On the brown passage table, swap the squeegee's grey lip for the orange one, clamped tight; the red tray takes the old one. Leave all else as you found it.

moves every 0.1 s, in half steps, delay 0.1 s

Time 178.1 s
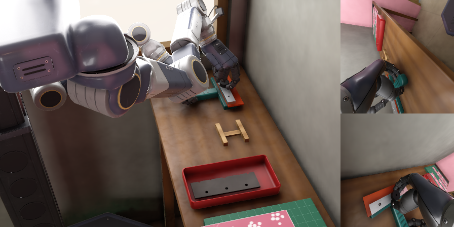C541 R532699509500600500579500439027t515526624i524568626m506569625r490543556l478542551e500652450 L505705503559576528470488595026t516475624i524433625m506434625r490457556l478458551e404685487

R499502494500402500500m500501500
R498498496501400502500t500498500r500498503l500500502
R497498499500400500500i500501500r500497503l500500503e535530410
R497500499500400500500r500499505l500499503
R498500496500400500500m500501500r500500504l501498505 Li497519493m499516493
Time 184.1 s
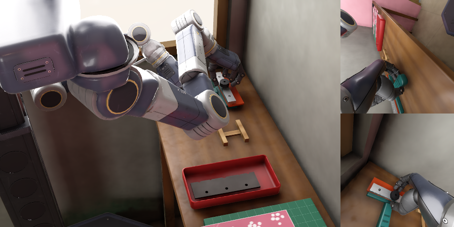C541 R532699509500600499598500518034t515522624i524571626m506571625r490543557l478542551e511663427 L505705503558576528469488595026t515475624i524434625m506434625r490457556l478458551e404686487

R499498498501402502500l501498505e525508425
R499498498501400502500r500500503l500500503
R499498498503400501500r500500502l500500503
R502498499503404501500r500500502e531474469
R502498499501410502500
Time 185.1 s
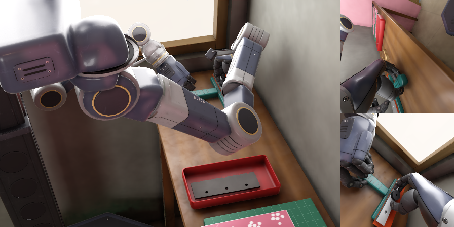C541 R532699509500600499464501593034t515522624i524571626m506571625r490541565l478539559e524656412 L505705503558576528469488594026t515475624i524434625m506434625r490457556l478458551e404685487

hold
hold
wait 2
R499500498
hold
R500500500
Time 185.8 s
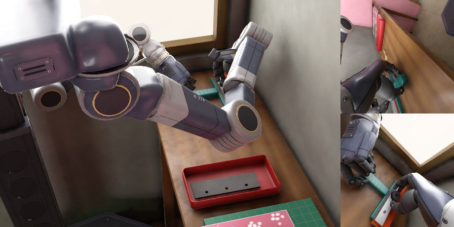C541 R532699509499600500462500592034t515522624i524571626m506571625r490541565l478539559e524656413 L505705503558576528469488595026t515475624i524434625m506434625r490457556l478458551e404685487

hold
hold
Ri499498500m500499500
R498498496501502497500t500508500i499494500m500491500
R498500496501504497500t500511500m500490500
R497500499500506500500i500494500m500495500
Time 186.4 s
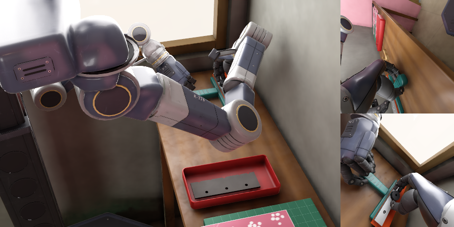C541 R532699509500600500462500593030t515524624i524569626m506569625r490541565l478539559e524656412 L505705503558576528469488595026t515475624i524434625m506434625r490457556l478458551e404685487

R499500498500506500500t500499500i500498500
R499500498500508500500t501509497i499494498m500494497r500500499l501500499
R499500498500518500500t502520493i499490496m500489495r500500497l501500497
R498500496500548500500i499491497
R498500496500576500500r500500497l501500497
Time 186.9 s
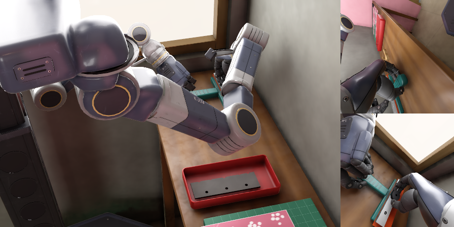C541 R532699509500600500469500595023t515527624i524565625m506565626r490541565l479539559e523657411 L505705503558576528469488595026t515475624i524434625m506434625r490457556l478458551e404686487

R497498499502586499500t503519494i498490497m500489496r500500497l501501498
R497498499502588499500t503521493i498489497m500488495l500501498e481522503
R497498499500592500500t504524492i498488496m499487495r500500497l500500498
R498498501500596500500t504525491i498487496m499486494l500500498
R498498501500598500500r500501497l500501498
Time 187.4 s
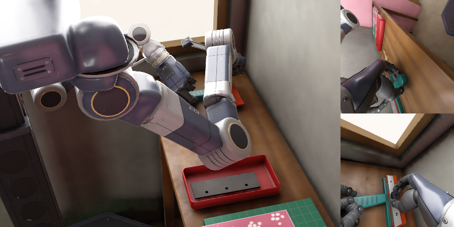C541 R532699509500600500549500587021t514529624i524564625m506565625r490541560l479540554e518664409 L505705503558576528470488595026t515475624i524434625m506434625r490457556l478458551e404686487

R497498499499598498500l500501498e478494572
R499498498499600498500
R500498500500600500500t504525491r499501499l500501499
R499498498500598500500
R499498498499598498500e467458590
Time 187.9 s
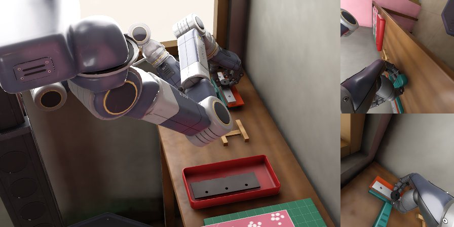C541 R532699509500600501598500521021t515529624i524564625m506565625r490541557l479541552e510663428 L505705503558576528470488595026t515475624i524434625m506434625r490457556l478458551e404686487

R497498499500596500500t503522493i498489497m500489496r500501499
R499498498500594500500t503519494i498491497m500490496
R497498499500572500500t504523492i498488496m500488495
R496498497500534500500t504526491i497487496m500487495
Rt503523492i498489496m500488495
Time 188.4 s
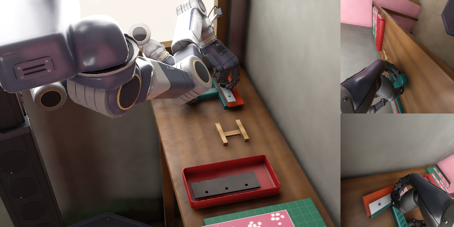C541 R532699509501600500574500433021t515529624i524564625m506565625r490543556l478542551e500651450 L505705503558576528470488595026t515475624i524434625m506434625r490457556l478458551e404685487

Rt502518495i498491498m500491497
Ri498491497
hold
R499498498
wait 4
R498496496
hold
hold
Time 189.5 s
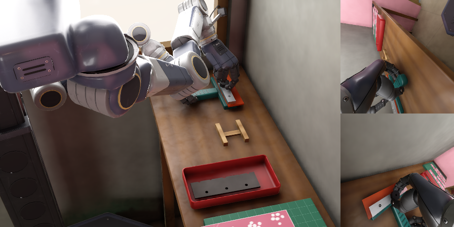C541 R532699509500600500572500430022t515528624i524565625m506565626r490543556l478542551e500650451 L505705503558576528470488595026t515475624i524434625m506434625r490457556l478458551e404685487

R498498496500498500500t502514496i499493498m500493497
R498498496500496500500t501505499i500498499m500497499
R498498496500492500500t500499500i500501500m500501500
R499496498500484500500t499498500i500502500m500502500
R501496497500454500500t499497500i499503500m500503500
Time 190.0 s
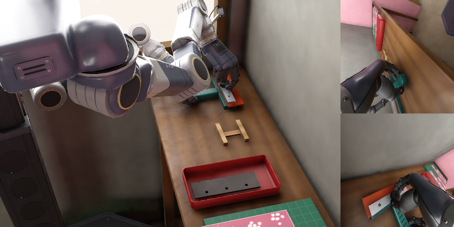C541 R531699509500600500574500433024t516527624i524566625m506566626r490543556l478542551e501651450 L505705503558576528470488595026t515475624i524434625m506434625r490457556l478458551e404685487

R501498497500420500500t499496500i500504500m500504500e539546431
R498500496500404500500t499496500i500504500m500505500r500499502l501498502
R498500496500402500500m500503500r500498506l500498505
R498500496500404500500r500499504l500499504e534530413
R497500499500404500500r500499503l500499503
